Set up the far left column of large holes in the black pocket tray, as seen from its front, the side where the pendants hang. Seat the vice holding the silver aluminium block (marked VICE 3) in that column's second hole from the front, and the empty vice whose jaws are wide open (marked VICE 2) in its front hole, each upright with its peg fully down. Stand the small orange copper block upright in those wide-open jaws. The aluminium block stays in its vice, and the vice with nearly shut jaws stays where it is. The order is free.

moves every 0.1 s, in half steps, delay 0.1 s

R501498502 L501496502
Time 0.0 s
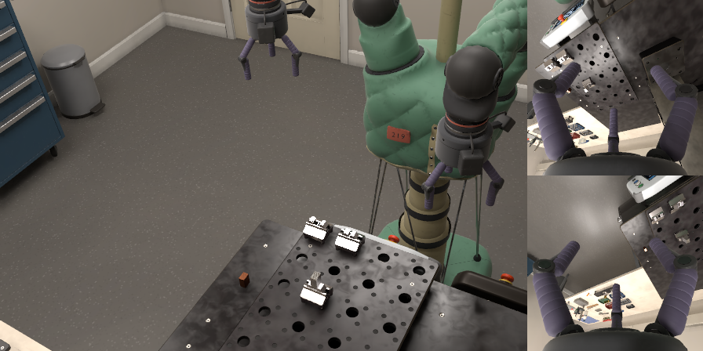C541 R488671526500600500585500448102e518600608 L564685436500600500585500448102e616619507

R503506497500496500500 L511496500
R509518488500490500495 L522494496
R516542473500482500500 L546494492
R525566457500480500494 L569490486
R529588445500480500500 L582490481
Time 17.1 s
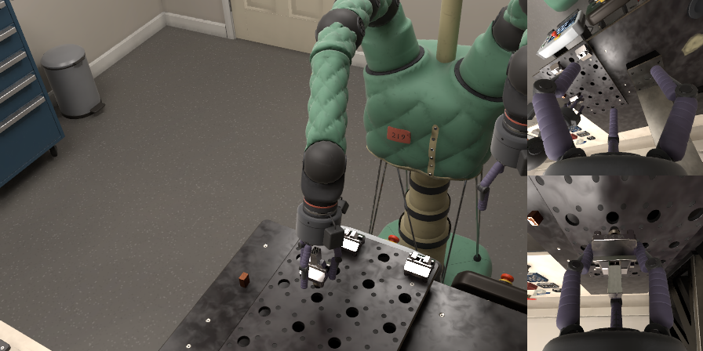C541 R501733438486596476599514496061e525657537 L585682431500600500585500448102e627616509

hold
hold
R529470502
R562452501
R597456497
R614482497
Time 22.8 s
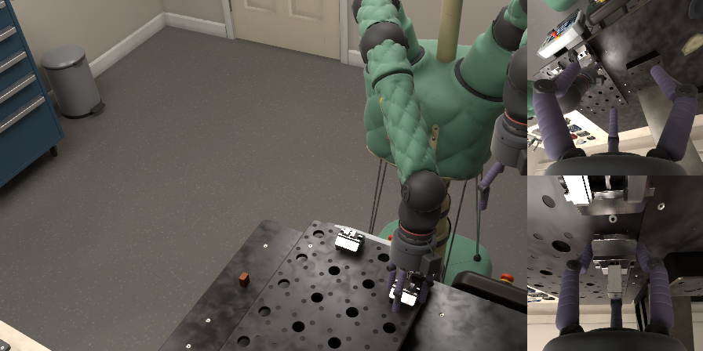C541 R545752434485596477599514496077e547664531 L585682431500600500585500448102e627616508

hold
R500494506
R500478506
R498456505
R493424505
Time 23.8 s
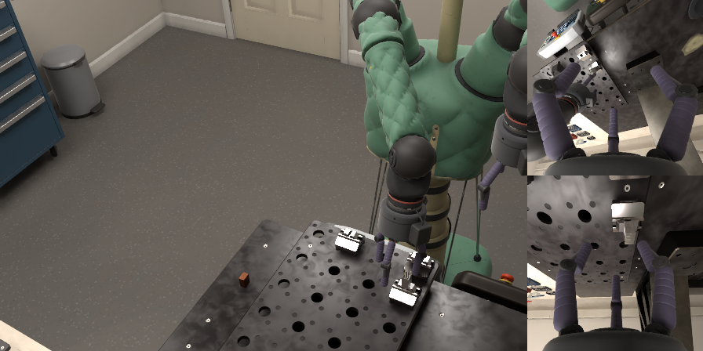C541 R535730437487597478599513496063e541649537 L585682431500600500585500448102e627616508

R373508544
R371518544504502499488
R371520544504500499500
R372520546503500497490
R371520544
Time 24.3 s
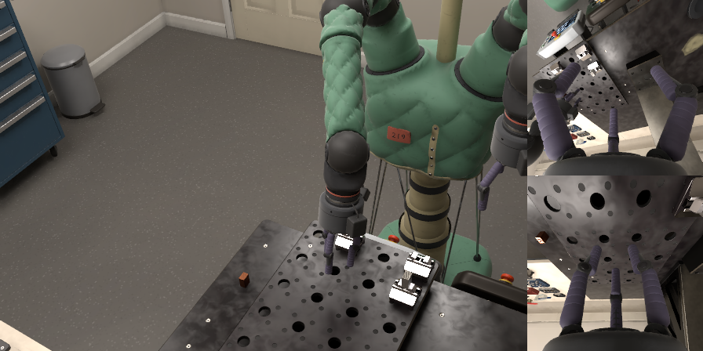C541 R507734446488597481599511496040e525648542 L585682431500600500585500448102e627616508

R371520544502502499500
R371520544504502499500
R371520544
R373524544504500499500
R377528542504500499500
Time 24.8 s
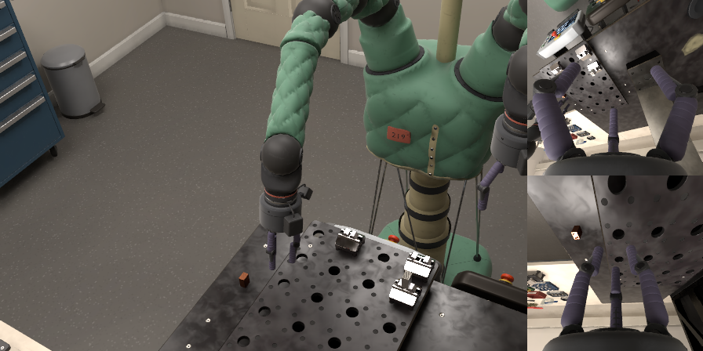C541 R479739455490598483599510495040e511654546 L585682431500600500585500448102e627616508

R394536536
R417544530502502499500
R450544520502500499500
R472536512
R492520507
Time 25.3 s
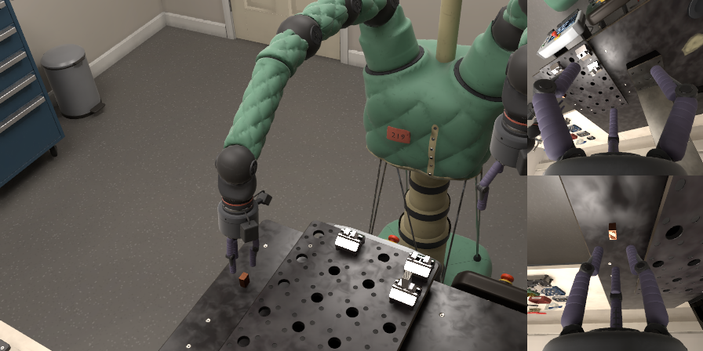C541 R462748460491598485600508495040e503664547 L584682431500600500585500448102e627616508

R498508505
hold
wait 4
R503498503
hold
hold
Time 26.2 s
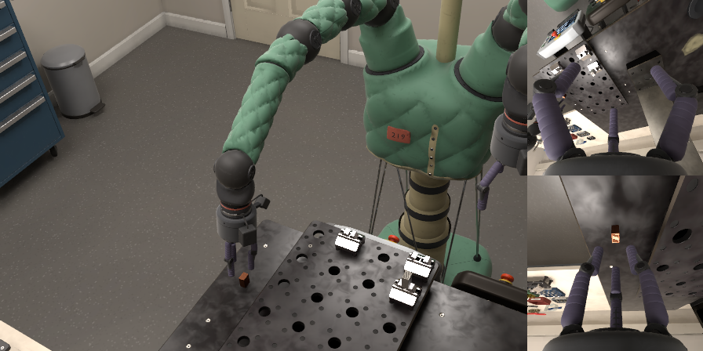C541 R461750460491598485600509495040e503666546 L584682431500600500585500448102e627616508

hold
R501512504500502500500
R501530504500504500500
R501548504500504500500
R501552502500504500500
R501544502
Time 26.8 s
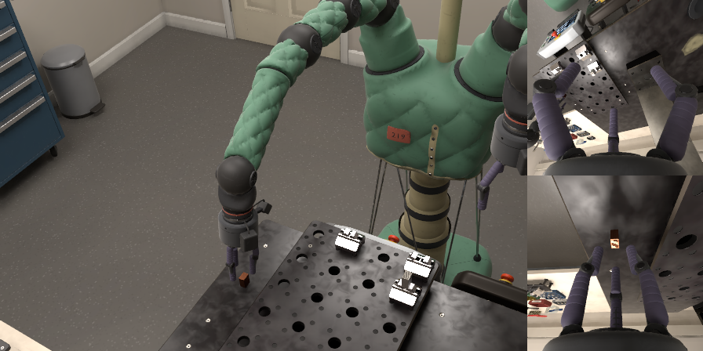C541 R461756460491599486599509494040e503671545 L584682431500600500585500448102e627616508

R501532504
R501516504
hold
hold
R501496504500500500460
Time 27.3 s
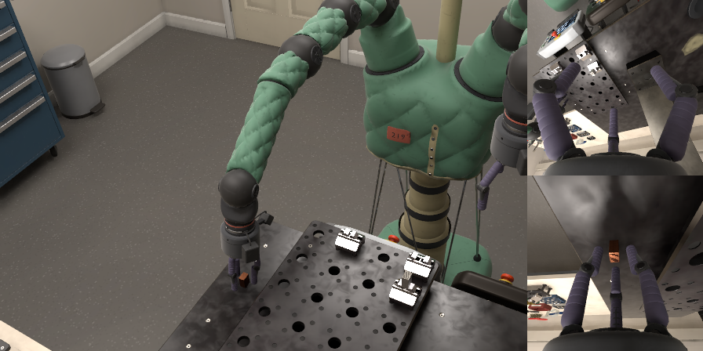C541 R461762460490599486599509493040e504674545 L584682431500600500585500448102e627616509

hold
hold
hold
hold
hold
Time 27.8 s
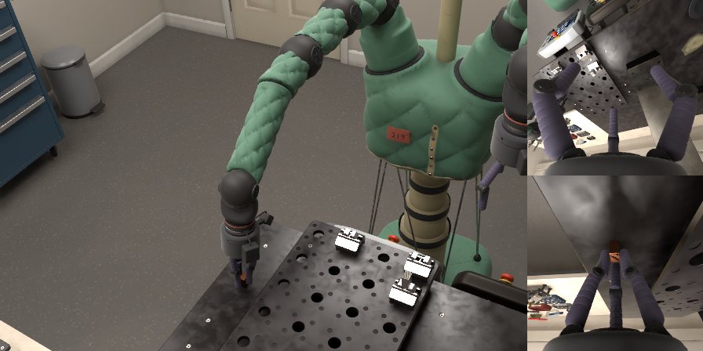C541 R461762460491599486599508493017e504674545 L584682431500600500585500448102e627616508

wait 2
R502482506
R504466505
R516442503
R532430501
R558428500500498500500
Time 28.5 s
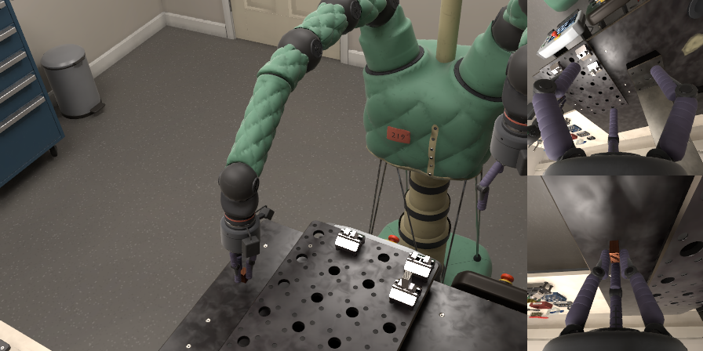C541 R464754460490598486599509493017e504667546 L584682431500600500585500448102e627616509

R571432498
R574448499
R563462498
R539478501
R518488502
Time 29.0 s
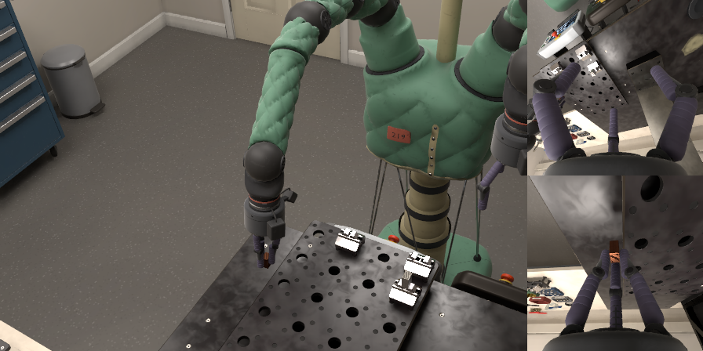C541 R477744459490598486599509493017e509654547 L585682431500600500585500448102e627616508

hold
hold
hold
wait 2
R522492501
R549486499
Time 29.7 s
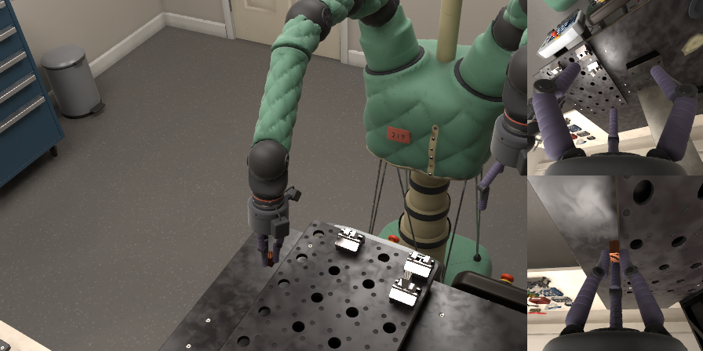C541 R478744459491599486599508493017e510654547 L584682431500600500585500448102e627616508

R583478495
R606470493500498500500
R619470493500498500500
R623470494
R623472494500498500500
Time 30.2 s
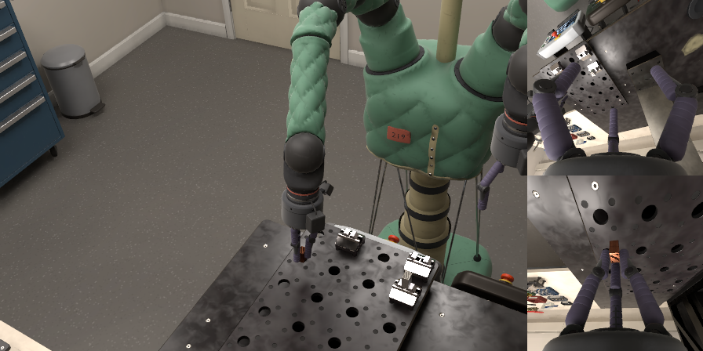C541 R501739457490598486599509494017e519645547 L585682431500600500585500448102e627616508

R623472492
R623472492
R623474494
R623474494499498498500
R621476494
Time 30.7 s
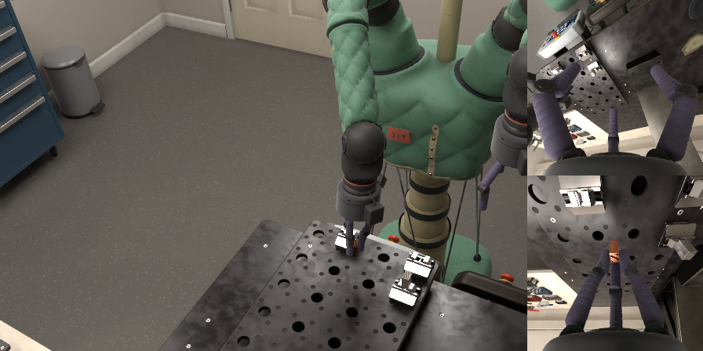C541 R528734455490598485599509495017e533640545 L585682431500600500585500448102e627616508

R619480495e559490481
R615486495
R602496495500498500500
R586508497
R557516499
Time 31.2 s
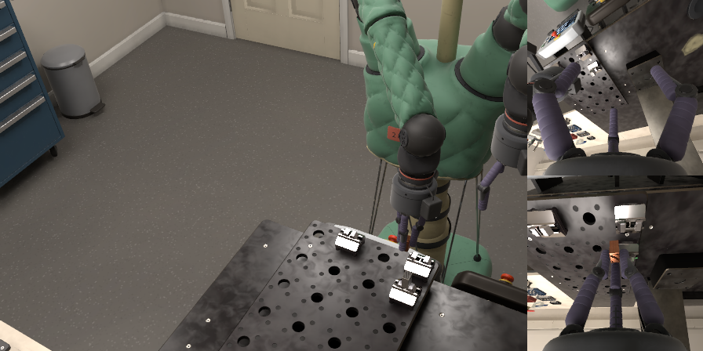C541 R552732453490598486600509496017e545638542 L585682431500600500585500448102e627616508

R532520501
R513514502
hold
hold
hold
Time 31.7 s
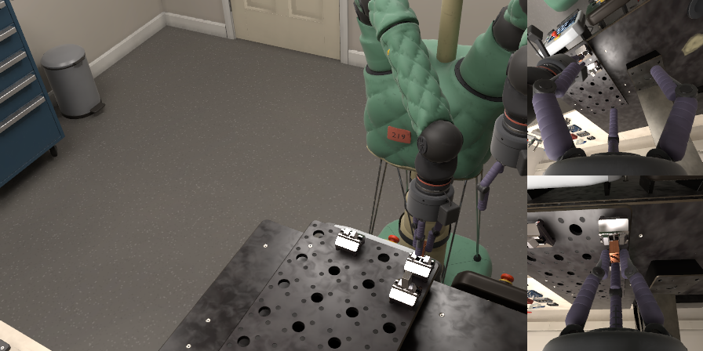C541 R557736452491598485600509496017e548640541 L585682431500600500585500448102e627616508

hold
hold
R495496504
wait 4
R499502503
R499508503
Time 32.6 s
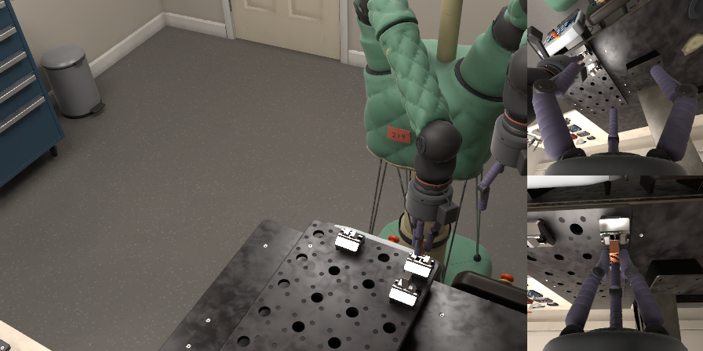C541 R556736452491598485600509496017e547640541 L585682431500600500585500448102e627616508

R499512503
R499514504
R501512504
R501510504
hold
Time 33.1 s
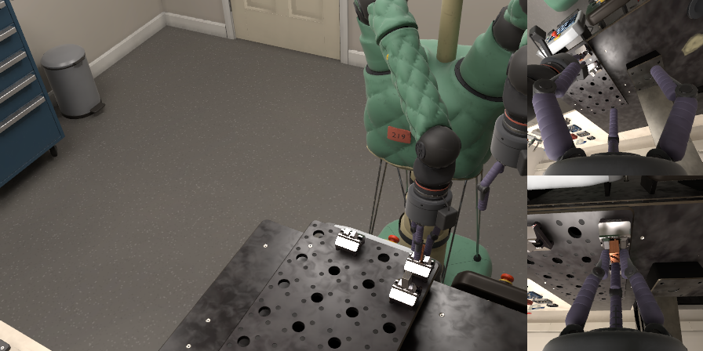C541 R556739452491598485600509496017e547642540 L585682431500600500585500448102e627616508

R499500503
hold
hold
R499492504
R499486504
hold
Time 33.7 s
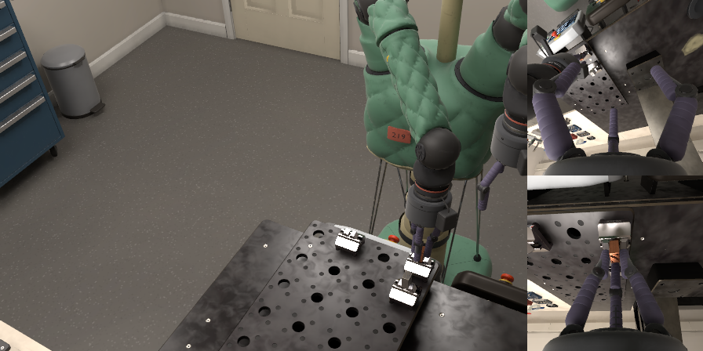C541 R556739452491598485600509496017e547642540 L585682431500600500585500448102e627616508

R498490505
R498496505
R497498503
R499502503
R499504503
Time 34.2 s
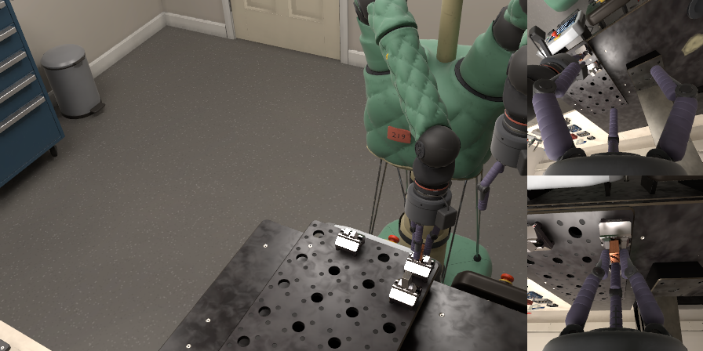C541 R556739452491598485600509496017e547642540 L585682431500600500585500448102e627616508

R499504504
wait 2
R499496504
R499490504
R501490504
R504490501
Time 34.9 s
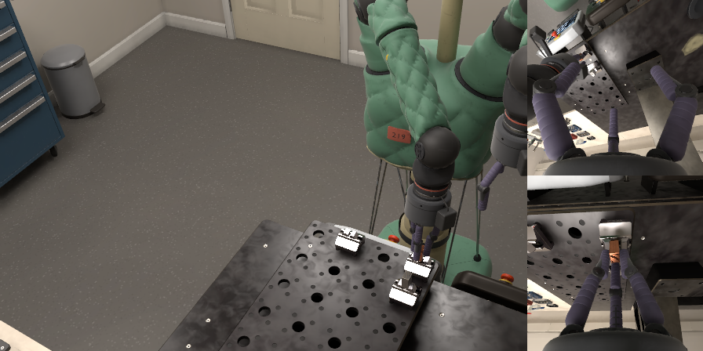C541 R556739453491598485600509496017e547641540 L585682431500600500585500448102e627616508

R504496501
hold
R499502503
R499504503
hold
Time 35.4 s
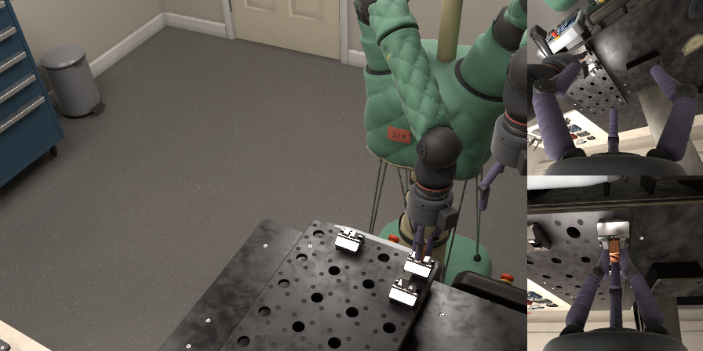C541 R556739452491598485600509496017e548642540 L585682431500600500585500448102e627616508

hold
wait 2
R499500504
R499502504
R499504504
R499504503500500500520
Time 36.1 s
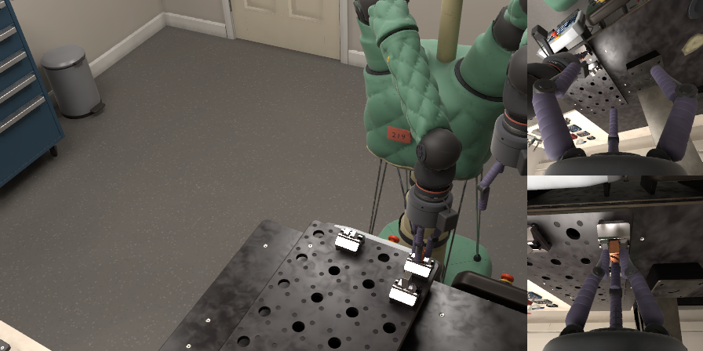C541 R556740452491598485600509496017e548643540 L585682431500600500585500448102e627616508

hold
hold
hold
hold
hold
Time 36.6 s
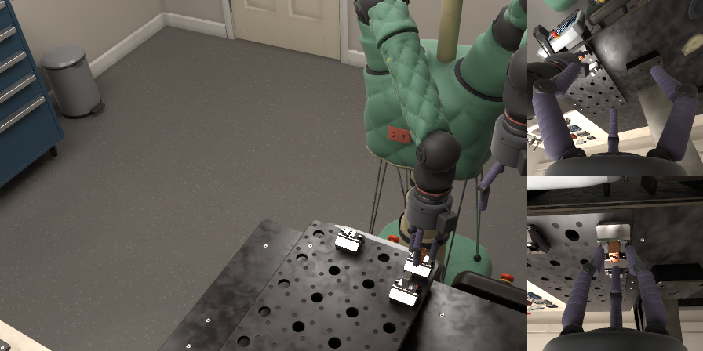C541 R556741452491599486600509496037e548643539 L585682431500600500585500448102e627616508

R499494504
R499482504
R499464504
R499434504
R499412509500500500523
R495394521
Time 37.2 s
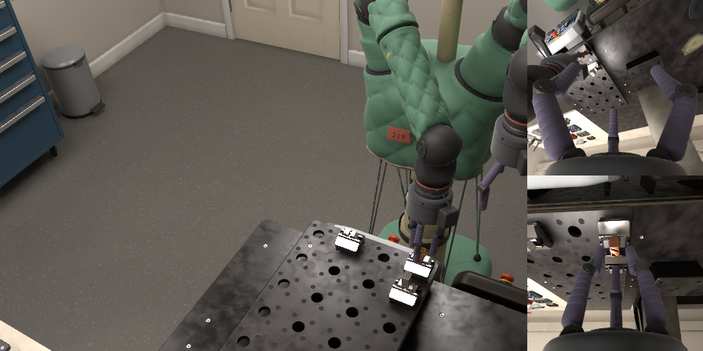C541 R556734452491598485600509497037e548638542 L585682431500600500585500448102e627616508

R490392538500500500535
R489406546
R489422546
R491446539
R492462531
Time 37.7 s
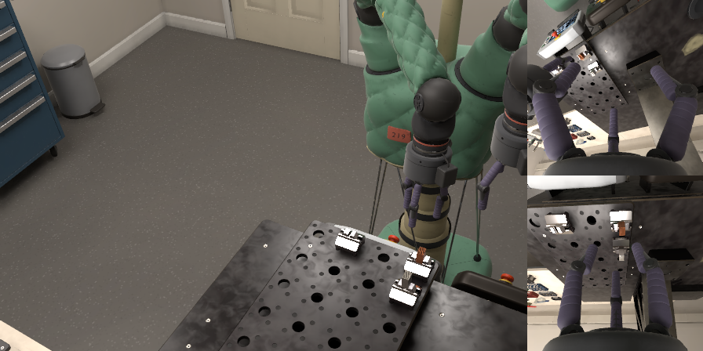C541 R555714460491598485600509497071e545625552 L585682431500600500585500448102e627616508

hold
R497490510
hold
hold
hold
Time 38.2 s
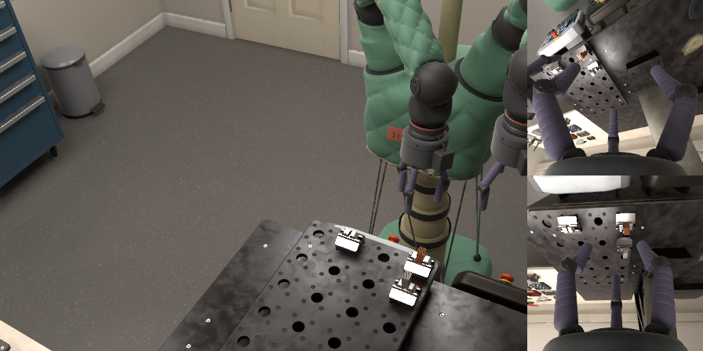C541 R554711462491598485600509497072e544623554 L585682431500600500585500448102e627616508

hold
hold
hold
hold
hold
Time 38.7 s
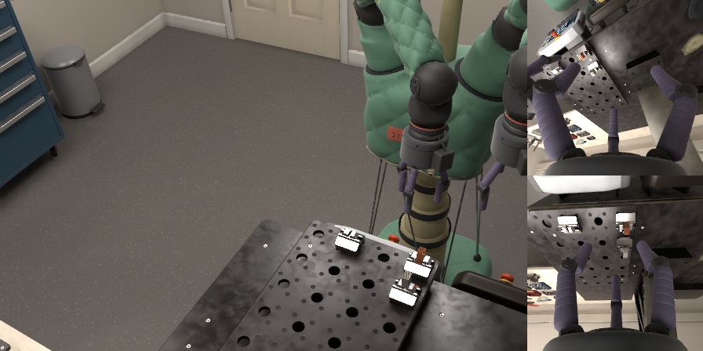C541 R554711462491598485600509497072e544623554 L585682431500600500585500448102e627616508

done
